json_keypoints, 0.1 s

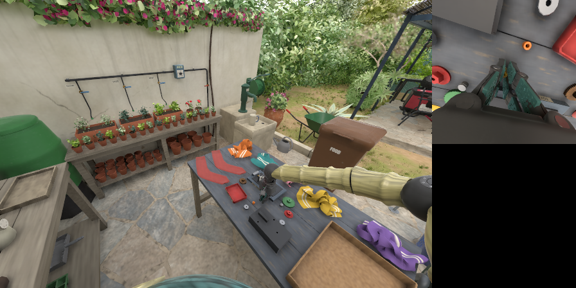R 731 161 35, 0 0 -100, 30 95 0, 8. Base. Camera 120 55 808, 65 51 -56, 62 -78 0
{"arm": {"points": [730.8, 160.9, 155.4, 726.4, 147.4, 35.5, 734.8, 173.7, 35.4]}, "base": [0.0, 0.0, 0.000]}

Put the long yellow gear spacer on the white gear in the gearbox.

{"arm": {"points": [745.5, 168.6, 183.5, 742.2, 158.4, 63.5, 748.3, 177.8, 63.5]}, "base": [-0.1, 0.0, 0.000]}
